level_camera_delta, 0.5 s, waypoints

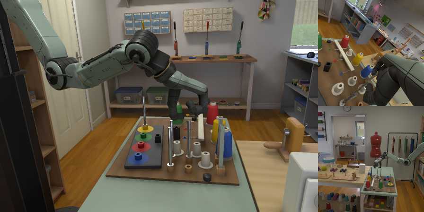R 83 258 650, 7 100 3, 95 -8 30, 17, tips 22 31 129, 23 82 130, 8 53 90, -13 48 80. Camera 1282, -1 31 95, 100 4 0

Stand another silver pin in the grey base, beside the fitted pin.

R500533500499500499492t500505500i501494500m500500500r500500500
